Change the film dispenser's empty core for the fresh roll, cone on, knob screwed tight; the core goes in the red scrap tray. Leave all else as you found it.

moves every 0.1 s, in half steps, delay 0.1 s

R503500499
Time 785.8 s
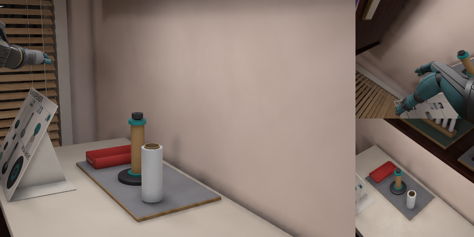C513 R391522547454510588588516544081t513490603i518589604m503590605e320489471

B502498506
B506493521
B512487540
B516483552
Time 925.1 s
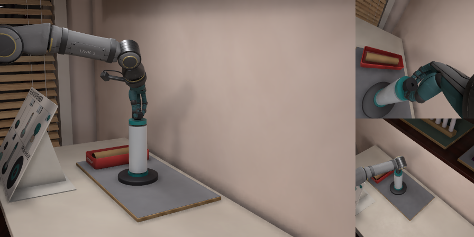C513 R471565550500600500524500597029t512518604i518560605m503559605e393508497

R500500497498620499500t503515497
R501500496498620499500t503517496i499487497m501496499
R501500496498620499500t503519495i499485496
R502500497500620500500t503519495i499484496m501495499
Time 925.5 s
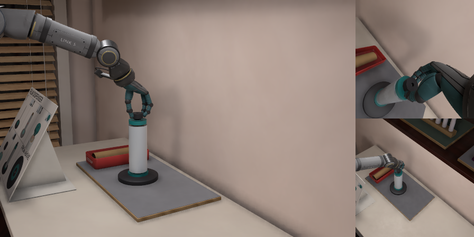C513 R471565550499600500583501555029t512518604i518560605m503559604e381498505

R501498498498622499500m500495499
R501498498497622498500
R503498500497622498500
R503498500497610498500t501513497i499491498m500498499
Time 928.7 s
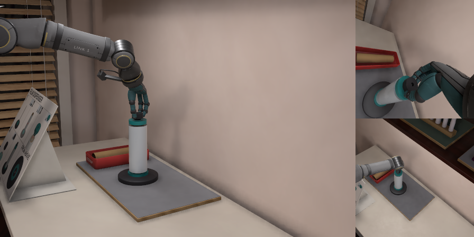C513 R471565550499600499547501588028t512519604i518560605m503558605e390504497

R500500497498624499500e420480595
R500500497498624499500
R501498498500624497500
R501498498500624497500
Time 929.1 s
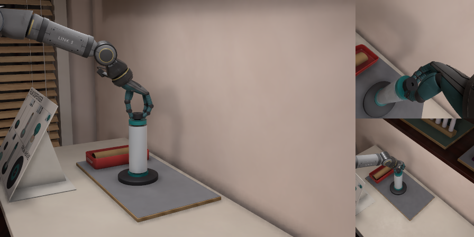C513 R471565550498600500593502536028t512519604i518560605m503558605e378498510

R501498498498626496500
R503496500497626498500
R502498501497608498500t501512497i499492498m500497499
R500498500497574498500t500502500i500501500m500501500
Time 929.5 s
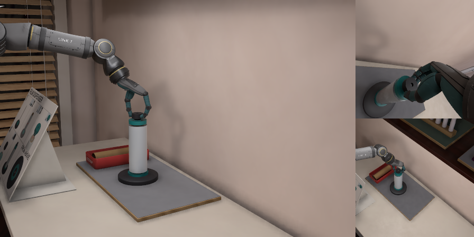C513 R471565550499600501594501467028t512518604i518559605m503557605e374510525

R500498500498522499500t501500500i500502500
R501498498497462500500t502500500i500503500m500502500
R500500500499414502500t502500500i500503500m500502500
R498500499499386502500t502499500i500503500m500503500
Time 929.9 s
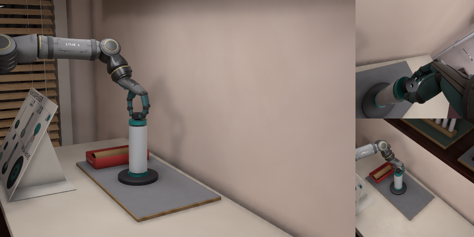C513 R471565550500600501584500445032t510515605i518561605m503558605e377517527

R497502498500378500500t501496500i500506500m500508500
R497502498500376500500t501495499
R498500499501376498500t500497500i500503500
R500496500501374498500
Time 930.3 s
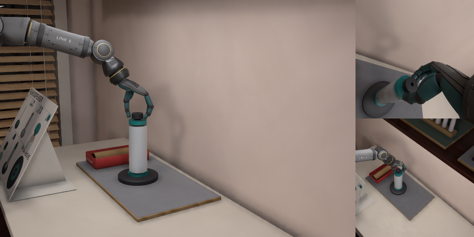C513 R471565550499600499600501508042t513511604i518567605m503565605e374502518

R502492501503374500500e567496398
R502490501503374500500t500501500e574526416
R502492501504376501500e579556436
R502494501504378501500e584586457
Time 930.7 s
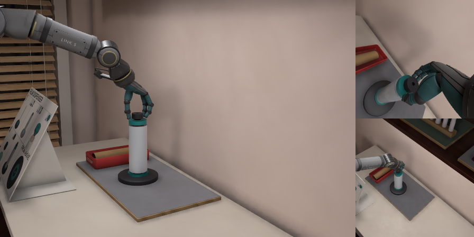C513 R470565550499600498571502571044t513510605i518567605m503567605e384499502

R502494497504392501500t500505500i500496500m501496500
R501496496504424501500t500511500i500490500m501490500
R499498494503456502500t500512500i500488500m500488500
R498500496502482501500t500511500i500490500m500490500
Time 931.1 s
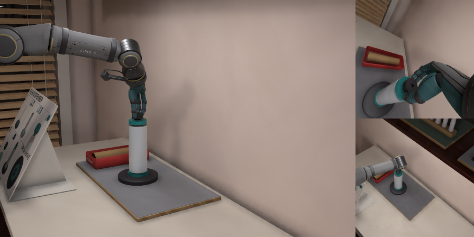C513 R471565550500600499516501599035t513515605i518563605m504563605e396513497

Rt500504499i500497499m500501499
Rt501512496i500493497m500499498
Rt502519494i500488496m500496497
Rt502517495
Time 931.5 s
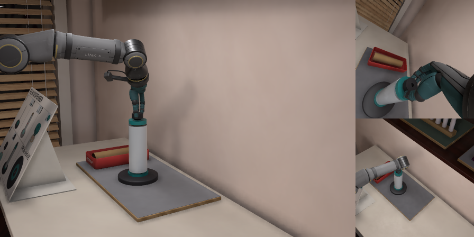C513 R471565550500600500508500600030t513519605i518561605m503561605e398516497

R498498499500502500500t502520494i499483496m501492498
R500500500500516500500t503528490i499478494m501489497
R500500500500534500500t503529489i499477493
R498502499500550500500t503530489m500489497
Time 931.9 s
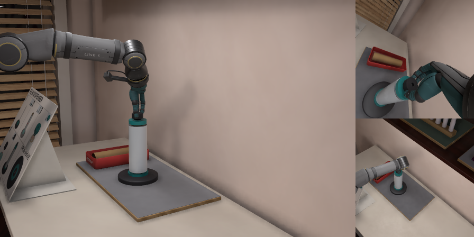C513 R471565550500600500510500599028t512520604i518561605m503560605e398515497

R500504497500558500500t504531488
R500506497500560500500
R501506498500560500500t506530488
R501508498500560500500
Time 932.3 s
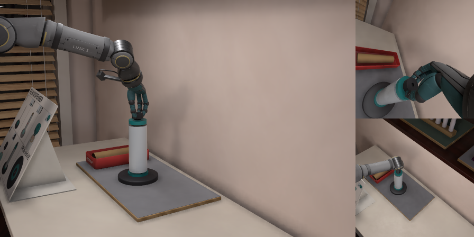C513 R471565550500600500539500592027t511520604i518560605m503559605e391505497

R501508498500560500500
R501510498499564502500
R501510498499568502500
R503510500499572502500
